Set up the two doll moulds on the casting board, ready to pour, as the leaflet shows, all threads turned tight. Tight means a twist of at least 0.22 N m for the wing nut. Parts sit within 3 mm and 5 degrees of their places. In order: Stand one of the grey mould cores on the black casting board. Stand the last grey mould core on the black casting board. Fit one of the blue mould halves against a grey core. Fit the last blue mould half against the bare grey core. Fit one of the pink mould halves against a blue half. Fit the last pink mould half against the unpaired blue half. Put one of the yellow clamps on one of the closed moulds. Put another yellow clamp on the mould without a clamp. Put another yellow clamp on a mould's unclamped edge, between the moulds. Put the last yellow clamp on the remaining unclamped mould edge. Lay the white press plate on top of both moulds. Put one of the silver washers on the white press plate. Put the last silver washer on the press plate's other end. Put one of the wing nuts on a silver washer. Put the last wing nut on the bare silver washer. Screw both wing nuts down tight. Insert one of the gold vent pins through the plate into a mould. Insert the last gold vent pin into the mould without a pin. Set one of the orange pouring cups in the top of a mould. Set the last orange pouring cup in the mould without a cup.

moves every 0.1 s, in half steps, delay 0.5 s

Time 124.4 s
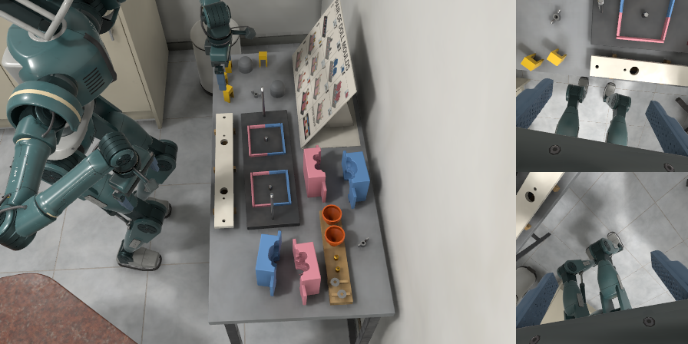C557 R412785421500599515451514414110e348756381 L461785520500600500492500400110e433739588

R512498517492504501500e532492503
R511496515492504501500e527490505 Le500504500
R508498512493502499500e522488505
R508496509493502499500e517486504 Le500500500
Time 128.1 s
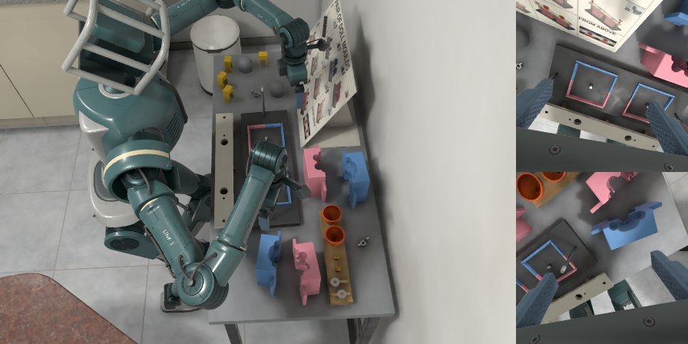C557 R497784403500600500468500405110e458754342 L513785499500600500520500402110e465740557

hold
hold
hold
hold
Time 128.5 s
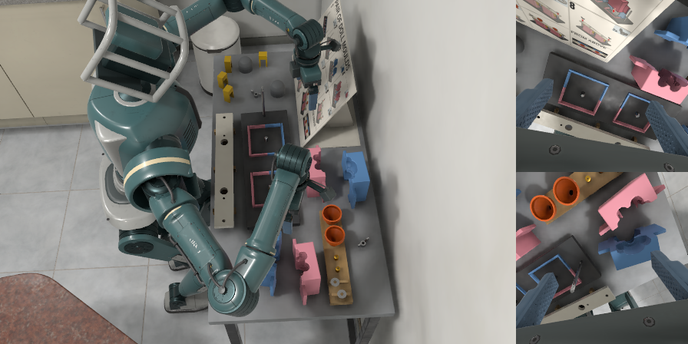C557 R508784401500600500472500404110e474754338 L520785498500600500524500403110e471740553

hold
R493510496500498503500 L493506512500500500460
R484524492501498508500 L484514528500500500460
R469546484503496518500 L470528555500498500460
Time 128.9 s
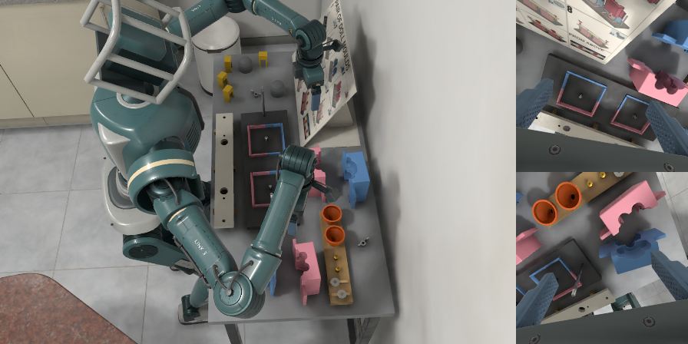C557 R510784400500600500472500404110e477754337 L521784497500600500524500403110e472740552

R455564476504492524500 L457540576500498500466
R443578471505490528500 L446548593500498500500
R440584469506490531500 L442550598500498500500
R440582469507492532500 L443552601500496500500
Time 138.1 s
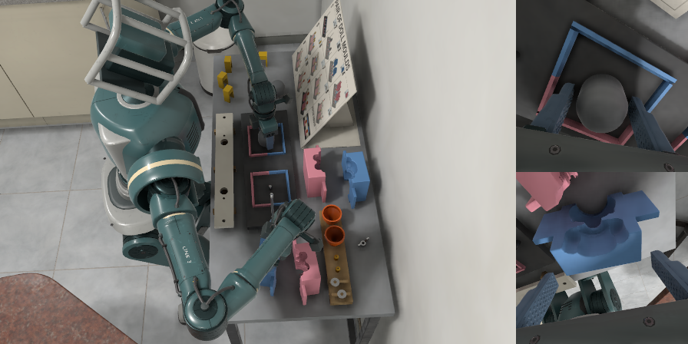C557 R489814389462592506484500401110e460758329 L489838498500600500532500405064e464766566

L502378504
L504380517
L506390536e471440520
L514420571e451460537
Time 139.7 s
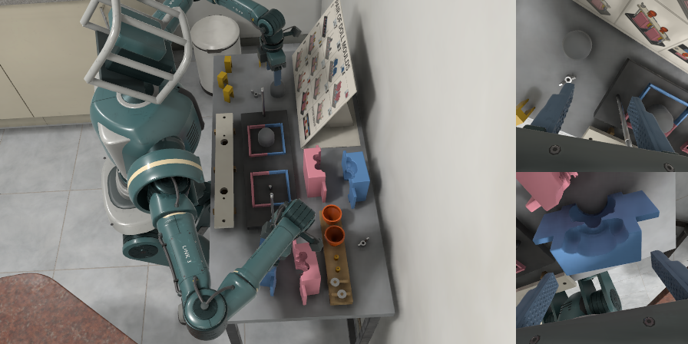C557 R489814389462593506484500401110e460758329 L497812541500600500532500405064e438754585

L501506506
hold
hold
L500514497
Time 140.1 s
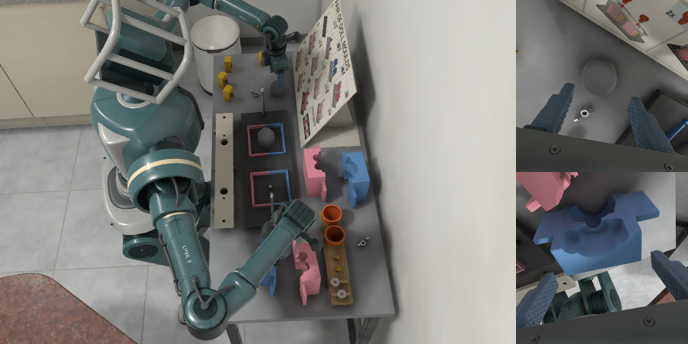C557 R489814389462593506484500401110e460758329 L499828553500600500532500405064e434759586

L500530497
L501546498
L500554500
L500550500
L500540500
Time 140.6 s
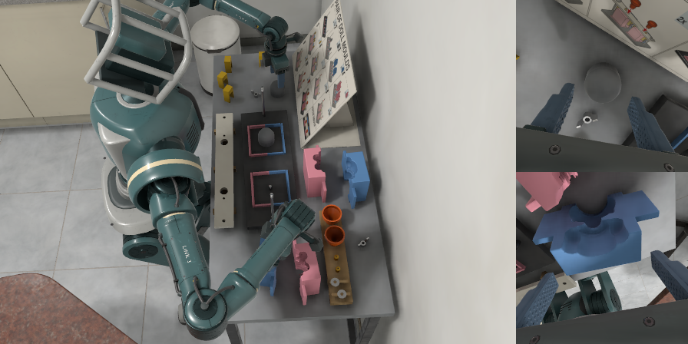C557 R489814389462593506484500401110e460758329 L500830555500600500532500405064e434760587

L500522500
L500508500
hold
hold
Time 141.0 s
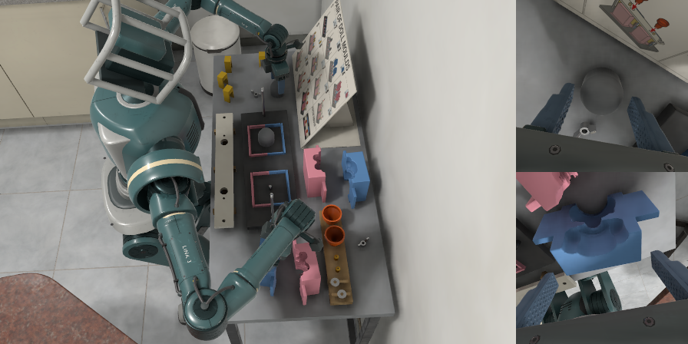C557 R489814389462593506484500401110e460758329 L500838554500600500532500405064e435763586

L500500500500500500460
L500500500500500500460
L500500500500500500460
L500500500500500500460
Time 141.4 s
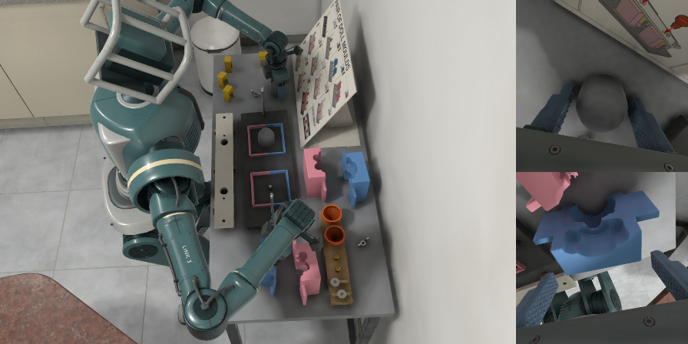C557 R489814389462593506484500401110e460758329 L500844554500600500532500405064e436765585

L500500500500500500490
L500500500500500500490
L500500500500500500490
hold
hold
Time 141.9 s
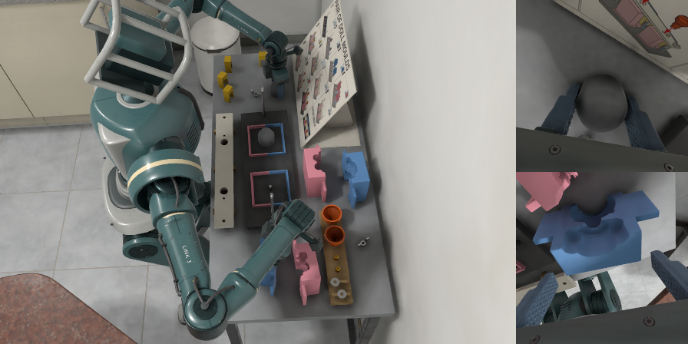C557 R489814389462592506484500401110e460758329 L500844554500600500532500405051e436765585

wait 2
L500482500
L500462500
L502426501
L500398500
L502378501
Re501500498 L501372498e492454504
L501372493e501450498
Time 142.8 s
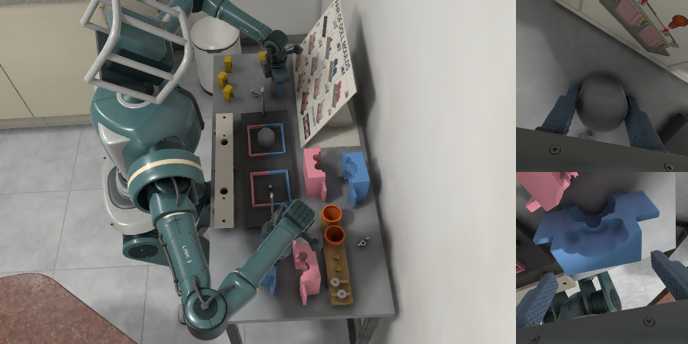C557 R489814389462592506484500401110e460758329 L500842554500600500532500405051e436765585

L498378477
L495414437
L493450398
L491476376
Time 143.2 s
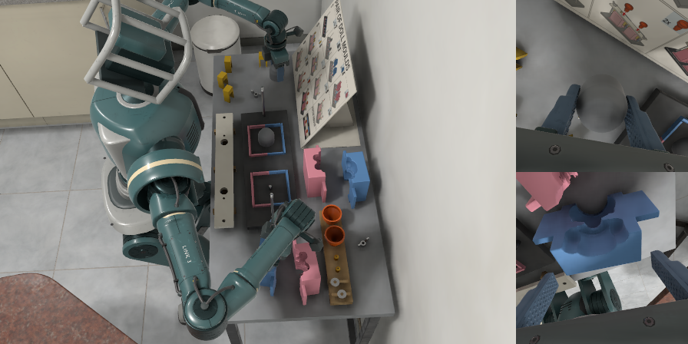C557 R489814389462592506484500401110e460758329 L500820555501600500532500405051e433759587

L489486372
L489496369e573484456
L489504369e575482448
L489516372
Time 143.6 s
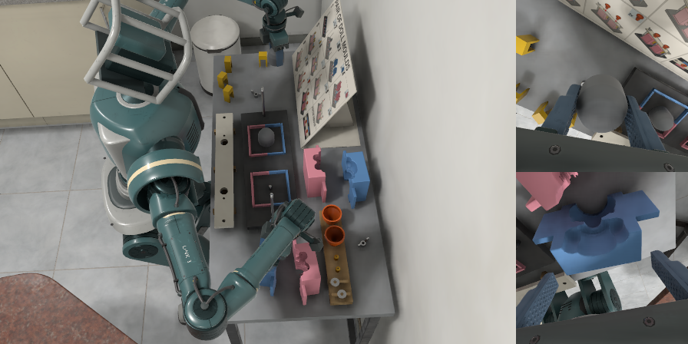C557 R488814389462593506484500401110e460758329 L499799546500600500532500405051e435750586

L490528375
L490542380
L490554383498498499500
L491564386
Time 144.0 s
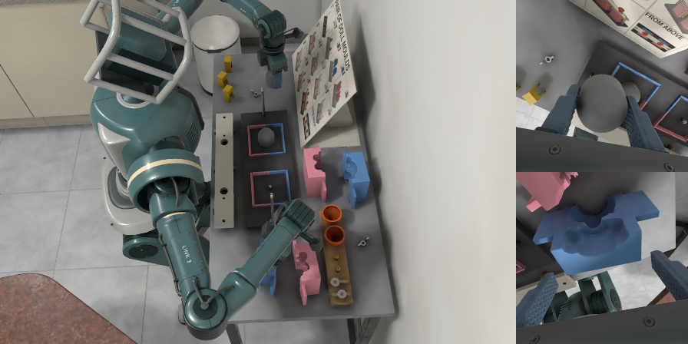C557 R489814389462593506484500401110e460758329 L497796519500600501532500405051e449747578

L493570390
L491574394
L490576396
L492574400
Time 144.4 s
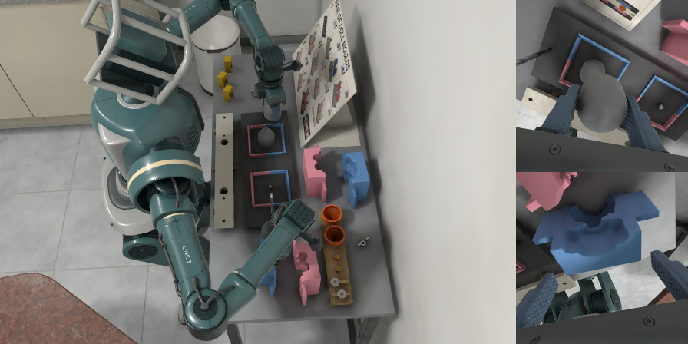C557 R489814389462593506484500401110e460758329 L495803493500600501532501405051e465747564

L494568410
L497554435
L499538463
L501518486
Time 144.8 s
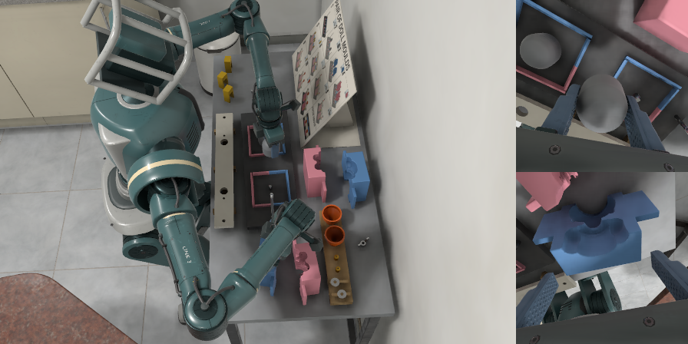C557 R489814389462593506484500401110e460758329 L493820467500600501533501405051e480756540

hold
hold
hold
hold
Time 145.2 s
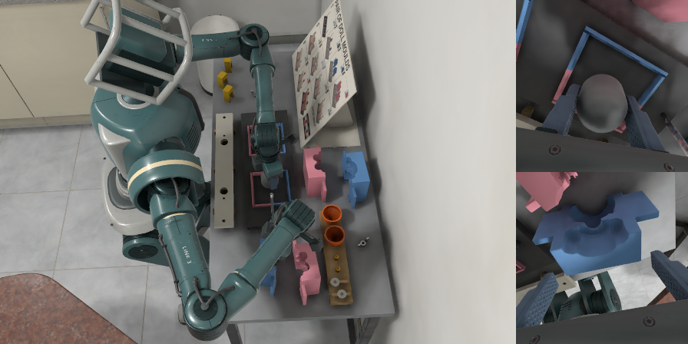C557 R489814389462593506484500401110e460758329 L492831454500600501533501405051e484762527

R499512502 L500506500
R497526503 L500512500
R497542503 L500516500502500501500
R499548502 L500516500
R500546500 L500518500
R500536500500502500500 L500518500
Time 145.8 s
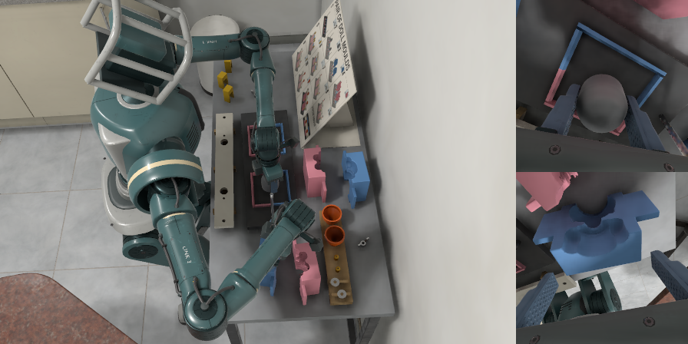C557 R489814389462592506484500401110e460758329 L492832453500600500533500405051e484764525

R500520500 L500514500
L500510500
hold
hold
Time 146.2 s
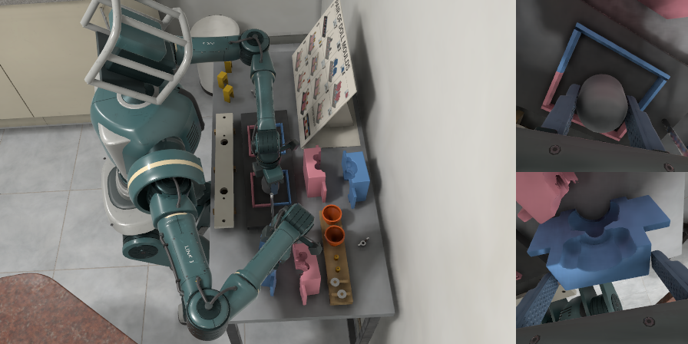C557 R488822389462592506484500401110e461759329 L492835452500600501533501405051e484765524

L500500500
hold
hold
hold
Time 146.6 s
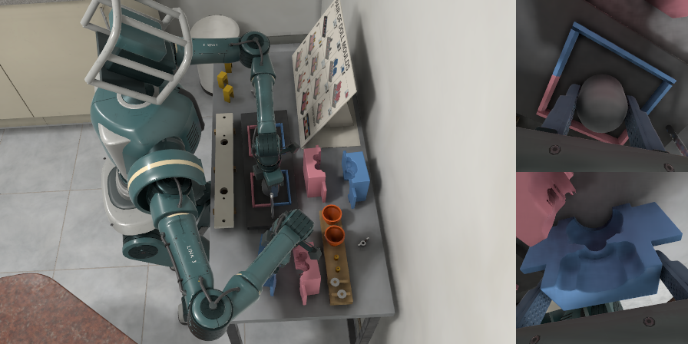C557 R488827389462592506483500401110e461760330 L492838452500600501533501405051e484767524

R500500500500500500460 L500500500500500500511
R500500500500500500460
R500500500500500500460
R500500500500500500490
R500500500500500500490
R500500500500500500490
hold
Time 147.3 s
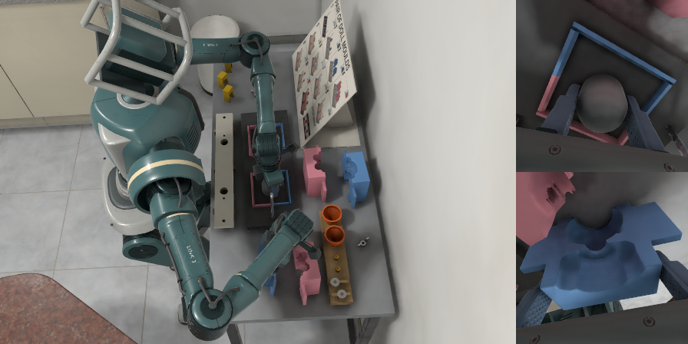C557 R488827389462592506483500401105e461760330 L492838452500600501533501405052e484767524

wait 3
R500482500 L500484500
R500460500 L499464502
R500422500 L500428503
R500390500 L500402510
R500372500 L502396538500502500500
R505374507498502499500 L504410573500506500500
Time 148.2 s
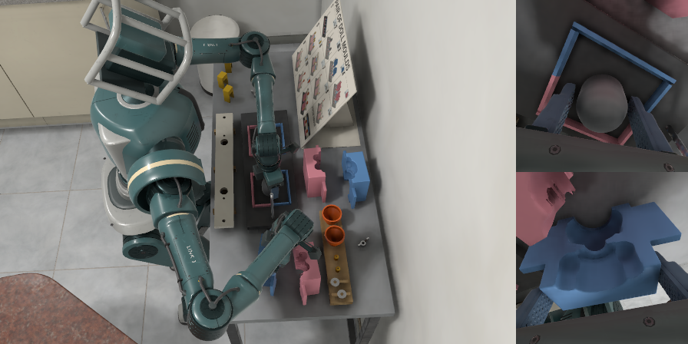C557 R488827389462592506483499401104e461760330 L492838452500600501533501405062e484767524

R529400534493518496500 L505428603500508500500
R559432567488534493500 L507442617500508500500
R578464591485546490500e615504562 L507452623500508503500
R588484601483552489500e613500573 L508456626500508503500
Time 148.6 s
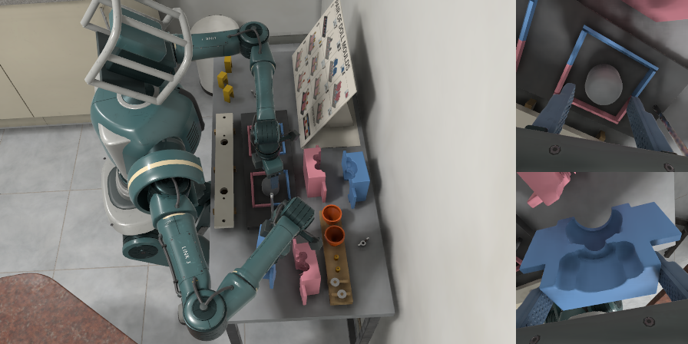C557 R488809389463593506483500401104e460758329 L492822454500600501532501405062e484760526

R589494602485554490500e603496580 L506462627502508501500
R589496602488556490500 L506470627500508500500
R591494604487556487500 L507478630500508500500
R589494605487556487500 L505486632502508501500
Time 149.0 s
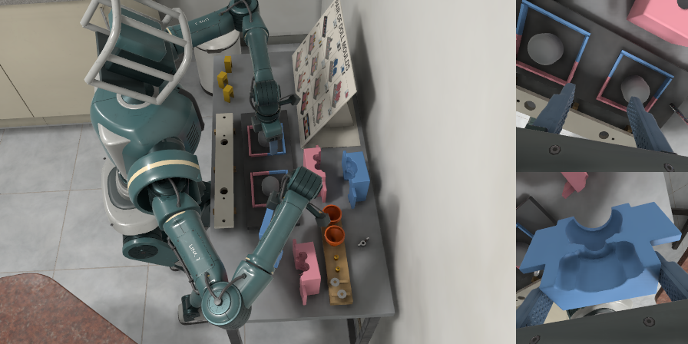C557 R496791398467594506467494406104e470758333 L493807475501600500527500404062e478751545

R589494605490556487500e558466593 L507496633502508501500
R588496604492558488500e549460595 L508502631500510500500
R581496606493564486500 L507508633500510500500
R568498609494568485500 L507514630502508501500
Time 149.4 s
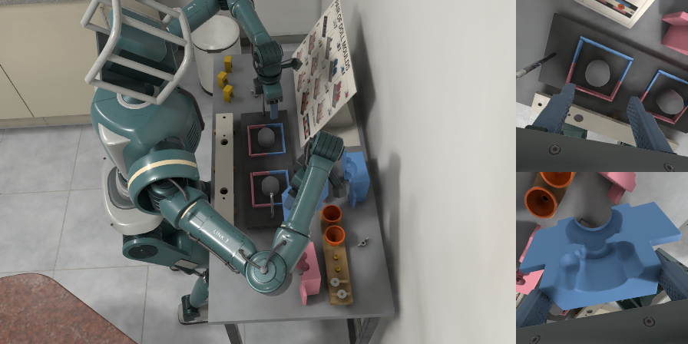C557 R515790419476597506433488426104e492758350 L495800502500600500521500402062e464748566

R548500602496570483500 L508518626503508500500
R527502595496570483500 L505518616501508498500e444504521
R504504586499570486500 L504512586501506498500
R485506581501570486500 L502506554500504500500
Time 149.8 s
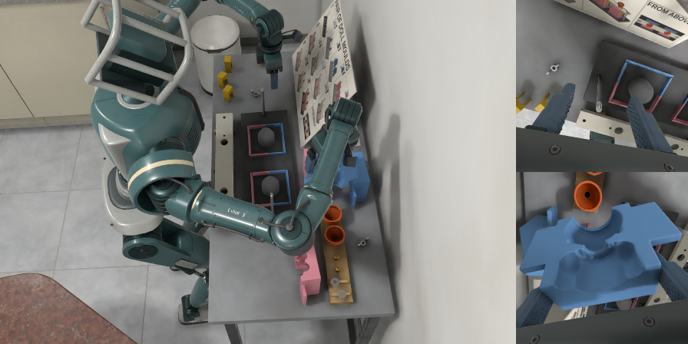C557 R533789441487599505409490460104e505752370 L496799529500600499515499401062e445751581

R466508573503570484500 L501504524
R449508567506570484500
R429508563508570484500
R417510559510570485500
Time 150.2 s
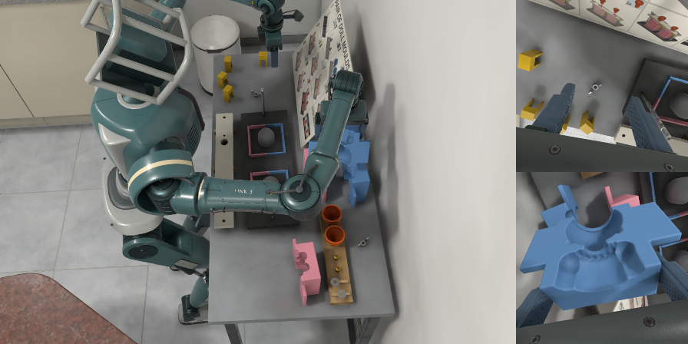C557 R541789462501600504400501509104e511749390 L497803554500600499510499400062e431753587

R410510555511568486500
R408510554514568486500
R407510553517568486500
R407516553519566487500
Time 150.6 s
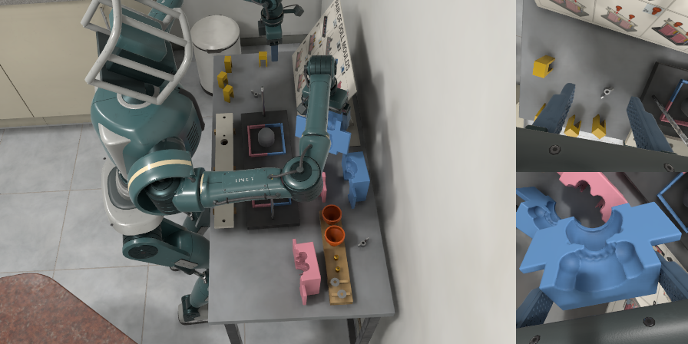C557 R533791477515599504418510556104e512747400 L497803559500600499508499400062e428754588

R418534546517558488500
R433552538516548490500
R462556521509528495500
R486544507504510498500
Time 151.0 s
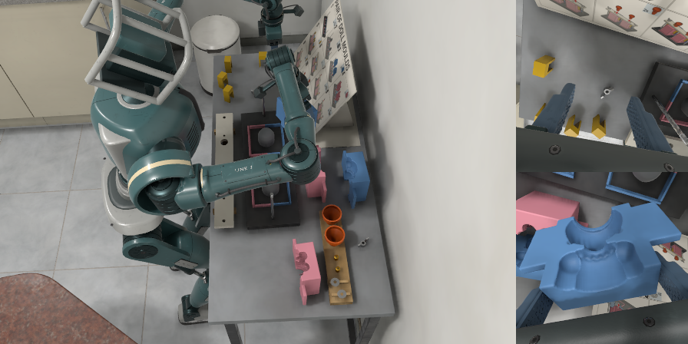C557 R514794489528596503455511589104e511745411 L497803559500600500508500400062e429754588

R500522500
R498506499
hold
hold
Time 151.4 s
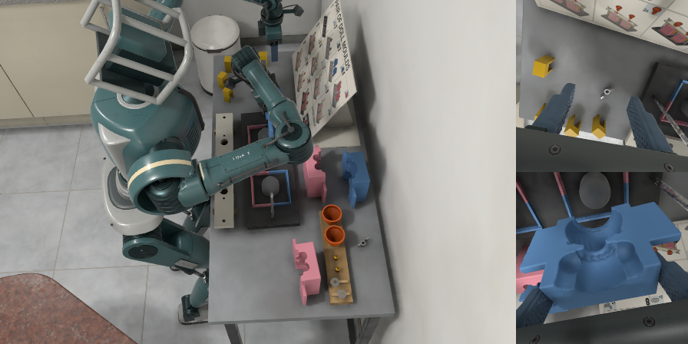C557 R498803498537593502492501600104e508747426 L497803559500600500508500400062e429754588

R500508500498502499500
R500520500
R500528500
R498532499501500498500
R498534499
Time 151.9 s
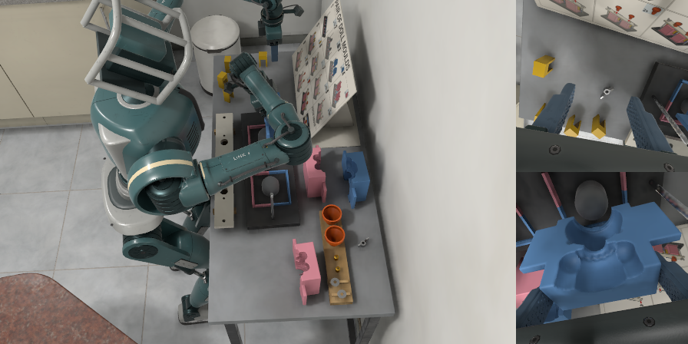C557 R498807498537593502494500600104e508751428 L497803559500600499508500400062e429754588

R498532499
R500522500498500499500
R498516499
R498510499
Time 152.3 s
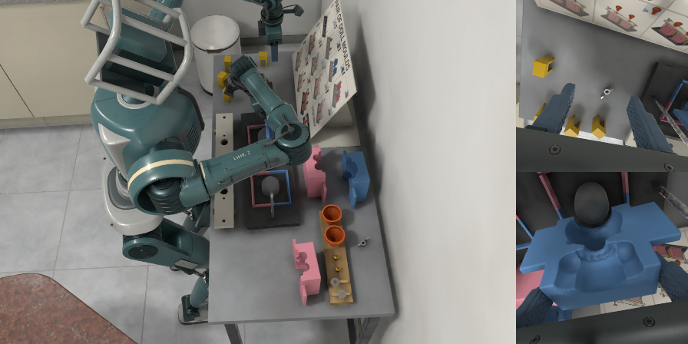C557 R498811498538593501494501600104e507753429 L497803559500600499508499400062e429754588

R498508499
R500506500
R500504500
R500502500
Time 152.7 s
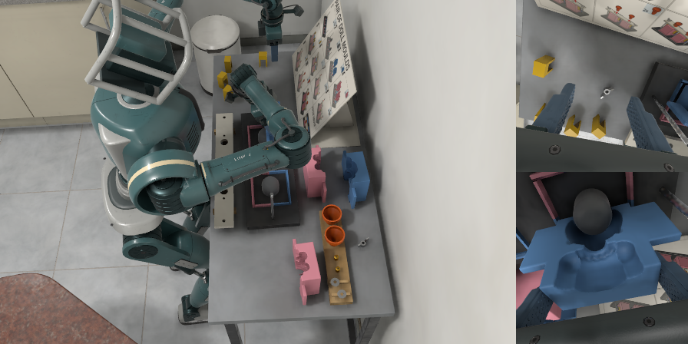C557 R498818498538592501494501600104e507756429 L497803559500600499508500400062e429754588

hold
hold
R500502500500500500510
R500500500
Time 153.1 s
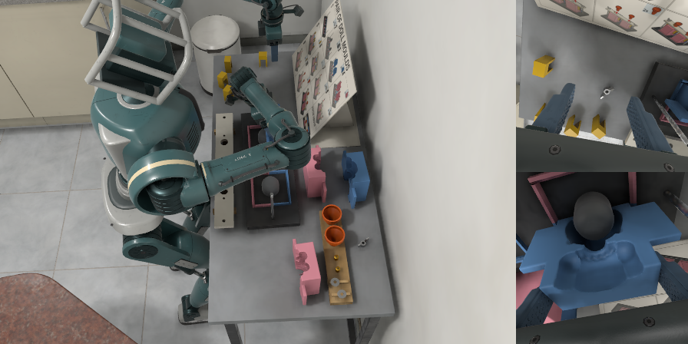C557 R498821498539592501494501600104e507757430 L497803559500600499508500400062e429754588

hold
R500494500
R500484500
R498470499
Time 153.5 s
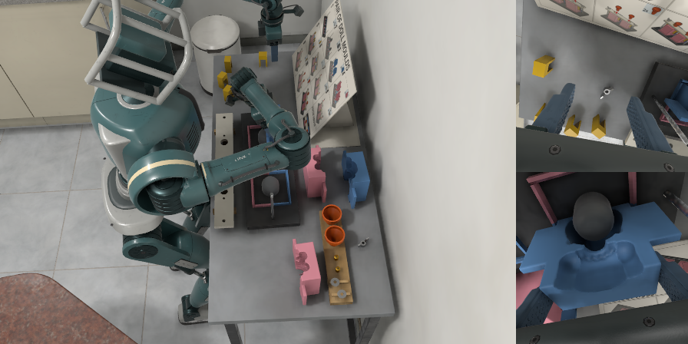C557 R498821498539592501494501600104e507758430 L497803559500600500508500400062e429754588

R501438498
R507412495
R527412480
R552436460
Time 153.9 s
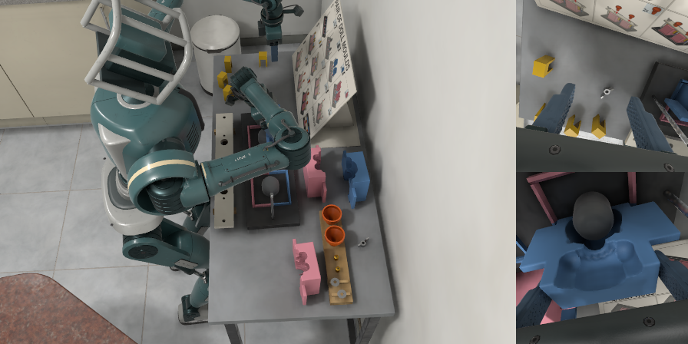C557 R498820498539592501494501600110e507757430 L497803559500600499508500400062e429754588

R578474443500498500500
R593504434
R598524428
R598526428500498500500
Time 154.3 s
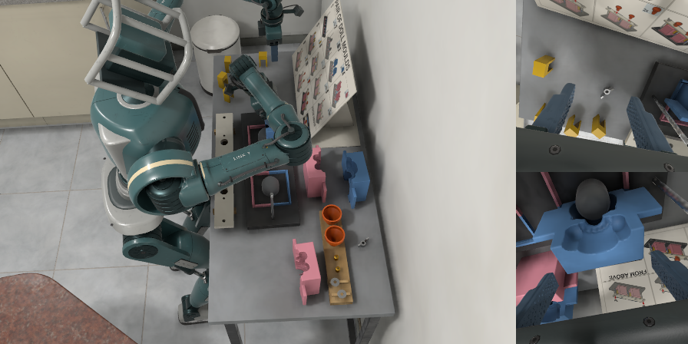C557 R499806497539592501494501600110e508751428 L497803559500600499508499400062e429754588

R598526428
R597526430
R597528430500498500500
R599528431
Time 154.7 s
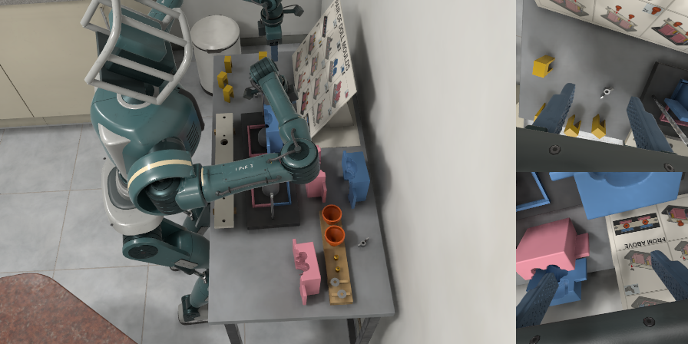C557 R515802485538592502493501600110e511748413 L497803559500600499508499400062e429754588

R595526433e491510448
R584522440e492504462
R561516454e495508475
R539512472e497510487
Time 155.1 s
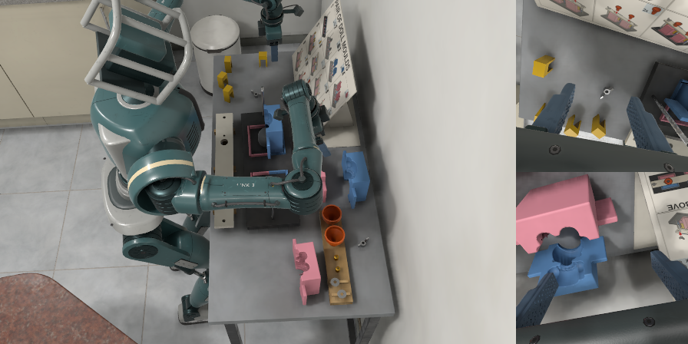C557 R536808470538593502492501600110e512752396 L497803559500600499508499400062e429754588

R519506487500498500500e500504497
R505502497
hold
hold
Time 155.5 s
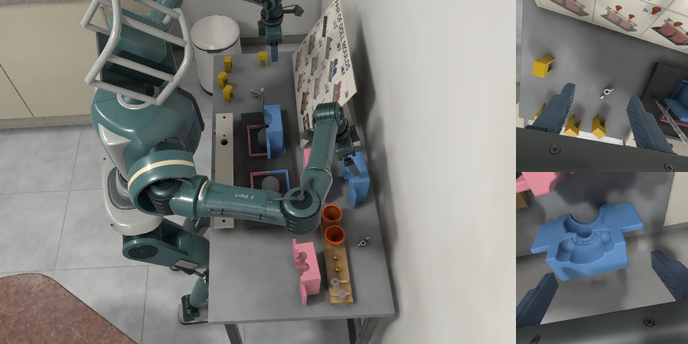C557 R554813456537593502491501600110e510755385 L497803559500600499508499400062e429754588

R500512500
R501526498
R501542498
R500550500
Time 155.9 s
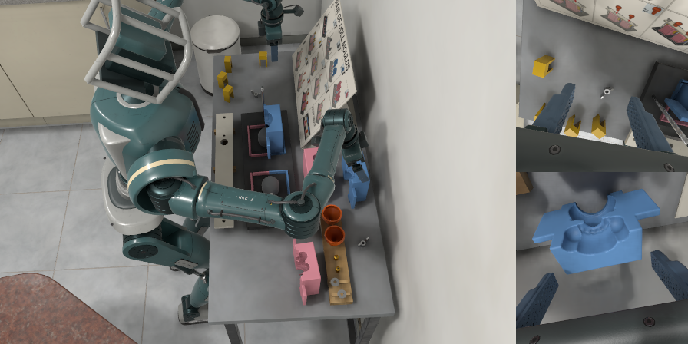C557 R558814454537593503490501600110e510756383 L497803559500600499508500400062e429753588

R499546502
R500536500
R500520500
hold
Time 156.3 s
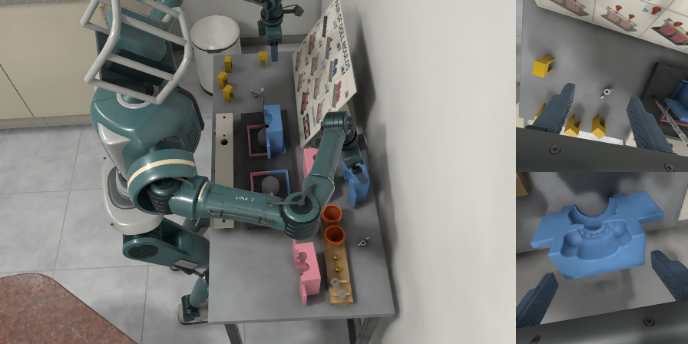C557 R558818454537593503490501600110e510757383 L497803559500600499508500400062e429753588

hold
hold
R500498500500500500460
R501500498500500500460
